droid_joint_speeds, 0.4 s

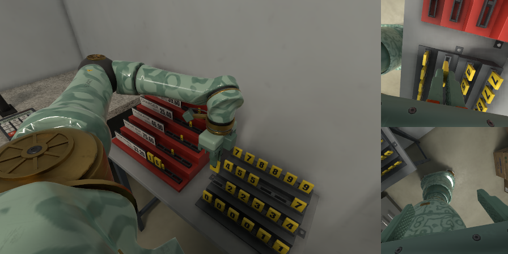R joints 135 41 -80 117 -96 132 -144, 313 -153 427, 0 0 -100, 0 -100 0, 110. L joints 94 75 -92 126 -127 104 -54, 380 332 145, 0 0 -100, 96 30 0, 7. Torso joints 325. Base. Head 56 38. Camera 119 72 553, 44 65 -62, 83 -56 0

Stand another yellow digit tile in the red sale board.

[0.00, 0.00, 0.00, 0.00, 0.00, 0.00, 0.00, 0.00, -0.15, 0.79, -0.05, 0.17, 0.02, -0.27, -0.49, 1.00, 0.000, 0.000, 0.000, 0.000, 0.00, 0.00]
